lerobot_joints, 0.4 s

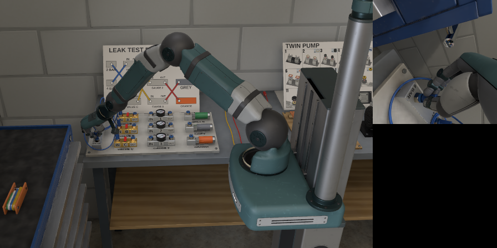R joints 38 55 85 -4 -44, 598 -434 871, -6 -48 -88, 100 -8 -3, 2, tips 14 36 124, 23 50 124, 10 57 125. Torso joints 661. Base. Camera 345 1037 1797, -5 -85 -52, -100 6 0
{"j1.pos": 37.9, "j2.pos": 54.5, "j3.pos": 85.4, "j4.pos": -3.9, "j5.pos": -43.5, "grip.pos": 2, "thumb_x.pos": 13.9, "thumb_y.pos": 36.3, "thumb_z.pos": 123.6, "index_x.pos": 23.3, "index_y.pos": 49.7, "index_z.pos": 123.8, "middle_x.pos": 9.5, "middle_y.pos": 57.2, "middle_z.pos": 125.2, "t1.pos": 660.8, "forward.pos": 0.0, "left.pos": 0.0, "turn_left.pos": 0.0}

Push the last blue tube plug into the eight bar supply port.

{"j1.pos": 38.1, "j2.pos": 56.3, "j3.pos": 84.4, "j4.pos": -4.2, "j5.pos": -43.6, "grip.pos": 0, "thumb_x.pos": 18.7, "thumb_y.pos": 63.2, "thumb_z.pos": 111.6, "index_x.pos": 20.3, "index_y.pos": 41.6, "index_z.pos": 119.8, "middle_x.pos": 5.5, "middle_y.pos": 42.1, "middle_z.pos": 118.1, "t1.pos": 660.1, "forward.pos": 0.0, "left.pos": 0.0, "turn_left.pos": 0.0}
